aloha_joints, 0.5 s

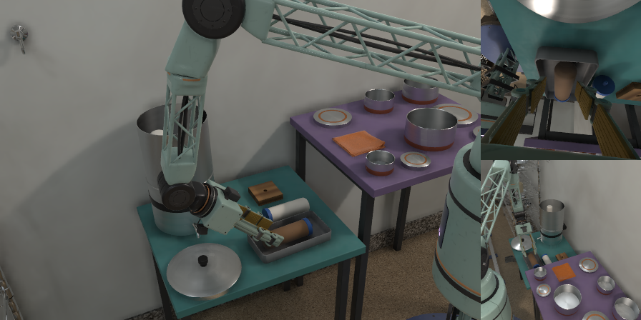R joints -21 69 99 -25 58 -5, 585 82 71, -48 -56 -68, 75 -66 2, 66. Torso joints 152. Base. Camera 111 1046 983, 42 -74 -53, -88 -47 -6
[-0.362, 1.203, 1.729, -0.431, 1.011, -0.094, 0.38, 0.152, 0.000, 0.000, 0.000]

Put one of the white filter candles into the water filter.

[-0.177, 1.005, 2.086, -0.152, 0.426, 0.097, 0.80, 0.152, 0.000, 0.000, 0.000]
